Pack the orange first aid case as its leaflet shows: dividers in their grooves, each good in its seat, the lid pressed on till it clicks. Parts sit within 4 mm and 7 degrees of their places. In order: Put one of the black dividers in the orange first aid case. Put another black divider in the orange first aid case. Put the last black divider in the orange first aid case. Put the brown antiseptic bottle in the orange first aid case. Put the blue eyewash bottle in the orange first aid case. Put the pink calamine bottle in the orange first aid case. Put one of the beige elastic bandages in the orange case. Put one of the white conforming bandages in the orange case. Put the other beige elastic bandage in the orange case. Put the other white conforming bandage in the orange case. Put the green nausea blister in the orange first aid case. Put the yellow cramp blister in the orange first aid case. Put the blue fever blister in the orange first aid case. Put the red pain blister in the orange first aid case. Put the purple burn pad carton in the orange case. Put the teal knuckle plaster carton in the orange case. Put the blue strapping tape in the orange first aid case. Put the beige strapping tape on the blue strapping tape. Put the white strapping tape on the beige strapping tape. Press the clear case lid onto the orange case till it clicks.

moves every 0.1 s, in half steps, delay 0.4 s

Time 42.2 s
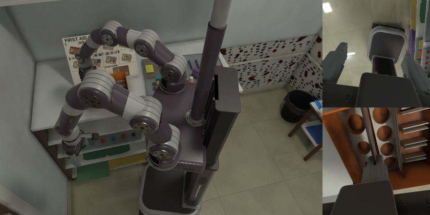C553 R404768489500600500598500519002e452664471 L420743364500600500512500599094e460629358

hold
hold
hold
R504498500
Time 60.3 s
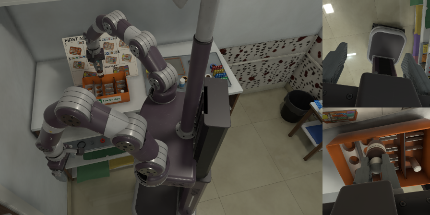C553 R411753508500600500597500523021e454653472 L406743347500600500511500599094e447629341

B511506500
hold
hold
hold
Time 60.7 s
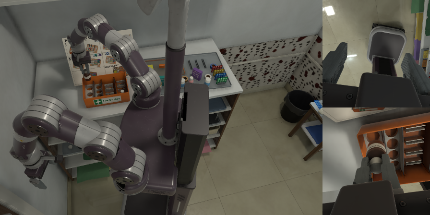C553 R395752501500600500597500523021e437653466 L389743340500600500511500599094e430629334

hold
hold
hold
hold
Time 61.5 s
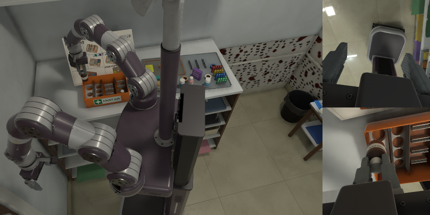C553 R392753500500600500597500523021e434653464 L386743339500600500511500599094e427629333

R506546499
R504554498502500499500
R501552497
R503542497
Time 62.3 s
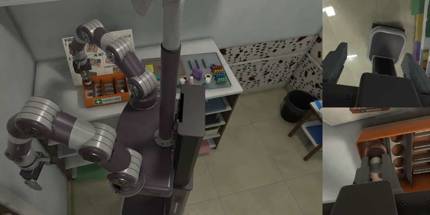C553 R394766501500600500597500523021e433661467 L386743339499600500511500599094e427629333

hold
hold
R504498498
R504502498
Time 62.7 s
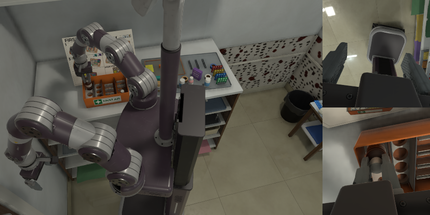C553 R394770501499600500597501522021e432664468 L387743339499600500511500599094e427629333

R502506499
R501508497
R501508497
R501508497
R502508499
R502508499
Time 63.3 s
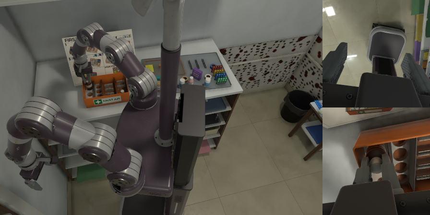C553 R394771501499600500597501523021e432665468 L387743339499600500511500599094e427629333

R502510499
R501510497
R501508497
R501504497
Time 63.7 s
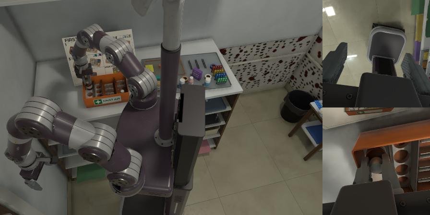C553 R394774501499600500597501522021e431667468 L386743339499600500511500599094e427629333

hold
R502498499
hold
hold
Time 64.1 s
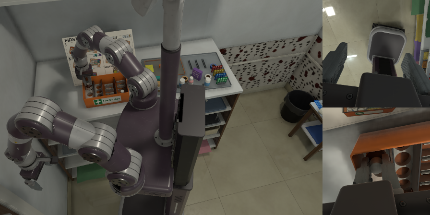C553 R394776501499600500597501522021e431669469 L386743339499600500511500599094e427629333

R501498497500502500510
R501498497500502500505
R501498497500500500500
hold
hold
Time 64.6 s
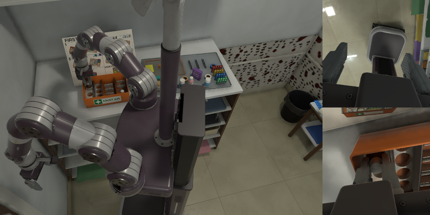C553 R394777501499600500597501522021e431669469 L387743339499600500511500599094e427629333

hold
R504486498
R502472499
R501458497
R506450498500500500524
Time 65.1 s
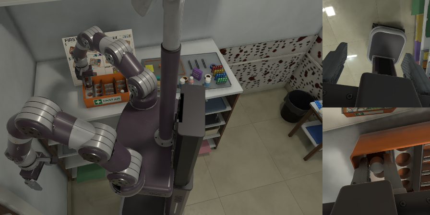C553 R394777501499600500598501522026e431670469 L387743339499600500511500599094e427629333

R531450502
R562454508
R597470513
R620488516
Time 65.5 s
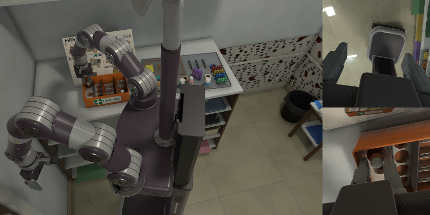C553 R394772501499600500598501522026e431666468 L387743339500600500511500599094e427629333

R629498516
R631500516
R629500516
R631500516499500498500
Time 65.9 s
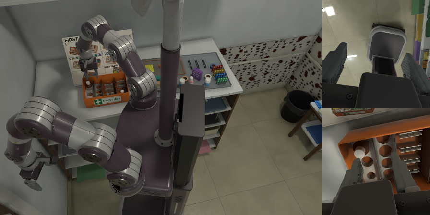C553 R406763503499600501598501522050e439655469 L386743339500600500511500599094e427629333

R629498516
R631498516
R629500516
R629500516
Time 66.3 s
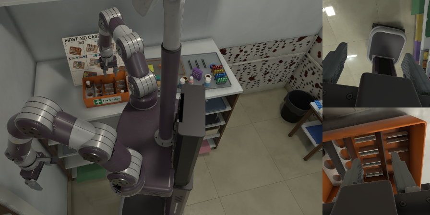C553 R434764507499600500598501522050e454649474 L387743339500600500511500599094e427629333

R629502516
R629502516
R632504519
R632506517499500498500
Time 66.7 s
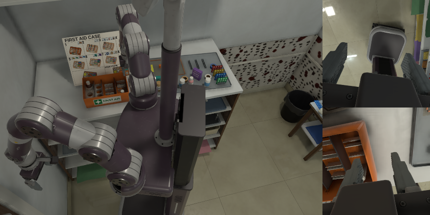C553 R461764511498600500598501522050e471646478 L387743339500600500511500599094e427629333

R632506517
R629508516
R623508517
R610508514
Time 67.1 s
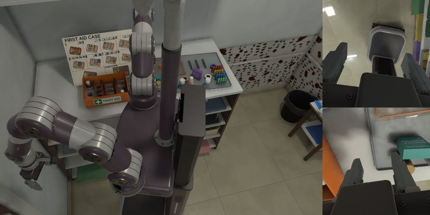C553 R489764516499600500598501522050e488647480 L387743339500600500511500599094e427629333

R585504511
R555502507
R528502503
hold
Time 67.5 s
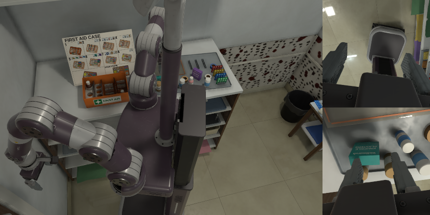C553 R516766520499600499598502522050e505652482 L387743339499600500511500599094e427629333

hold
hold
R494518502
R490538507
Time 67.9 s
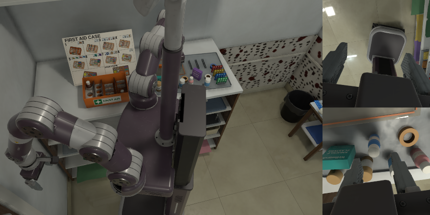C553 R529767521499600499598501522050e512656482 L387743339499600500511500599094e427629333

R492542506502500499500
R496536502
R498522496
hold
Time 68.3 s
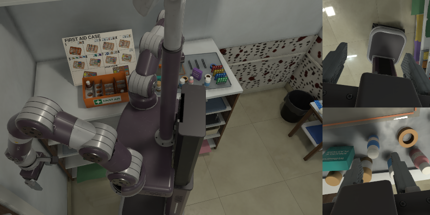C553 R529769522500600499598500522050e512657483 L387743339499600500511500599094e427629333

R501498497
R501498497500500500460
hold
hold
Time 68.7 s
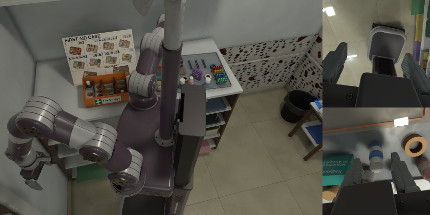C553 R528777523500600500598500522050e512663485 L387743339499600500511500599094e427629333

hold
hold
hold
R500474500
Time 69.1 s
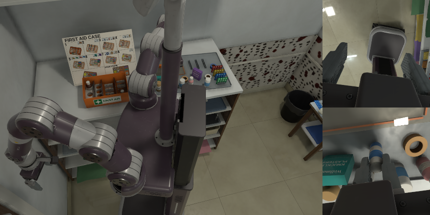C553 R528777523500600500598500522021e512663485 L387743339499600500511500599094e427629333

R500450500
R499432498
R499424498
R502420499
R497420497
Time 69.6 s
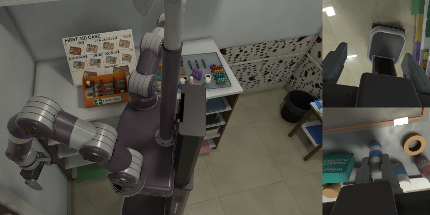C553 R528773523500600500598500522020e512662485 L387743339499600500511500599094e427629333

R471432488
R440448478
R409470465
R390490456
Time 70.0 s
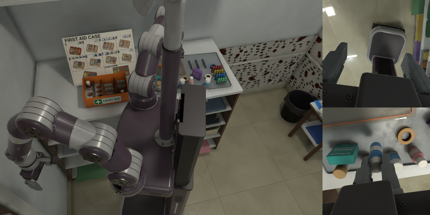C553 R528757523500600500598500522020e510651480 L387743339499600500511500599094e427629333

R380498454
R380498454
R379498452
R378500450
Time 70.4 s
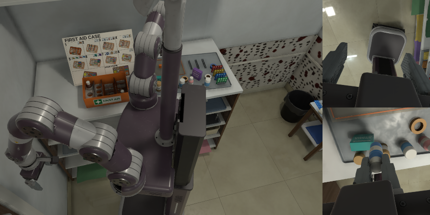C553 R513749517501600500598499522020e502640474 L387743339499600500511500599094e427629333

R380500454
R380498454
R379498452
R379500452
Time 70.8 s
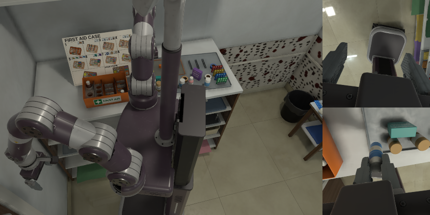C553 R487749508501600500598499522020e488634469 L387743339499600500511500599094e427629333

R377502453
R377502453501500502500
R380504454
R380506454
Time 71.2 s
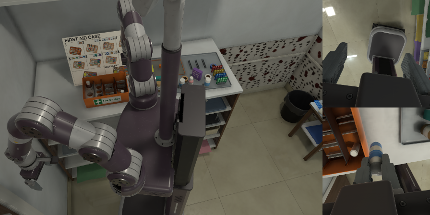C553 R464749499501600500598499522020e473632464 L387743339499600500511500599094e427629333

R379506452
R380506454
R386508458
R396508462
